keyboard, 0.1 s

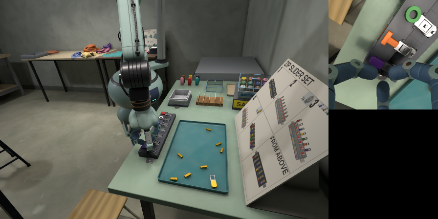R -89 390 467, -1 100 0, 98 1 -21, 17, tips 0 -17 132, 14 8 132, -14 8 132. Base. Camera 433, -4 48 88, 100 8 0

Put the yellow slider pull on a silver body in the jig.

> d21 r1 s9 q5 x1
